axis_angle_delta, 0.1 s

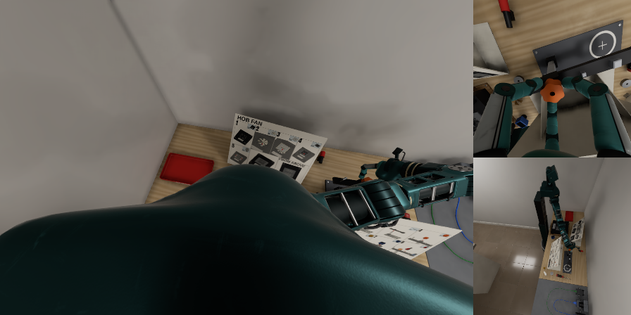R 347 -491 1063, 0 -1 -100, -75 -66 0, 39, tips 0 -27 153, 24 14 153, -25 14 153. Base. Camera 89 9 1691, 40 7 -91, 16 -99 0

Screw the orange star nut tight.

position: 0.0 -0.1 0.0; rotation: 0.00 0.00 -1.00 12.0; gripper: 3.7; thumb: 0.0 0.1 0.0; index: -0.1 -0.1 0.0; middle: 0.2 -0.1 0.0
base: 0.0 0.0 0.0
